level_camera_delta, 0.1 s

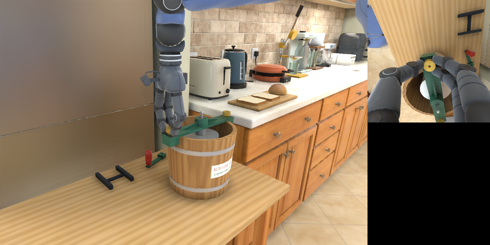R -32 272 721, 1 100 -1, -47 1 88, 16, tips 0 -21 177, 15 17 177, -15 17 178. Base. Camera 513, 1 34 94, 100 -2 0

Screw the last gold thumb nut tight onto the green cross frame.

R500500501500500500485t500507498i500497499m500494499
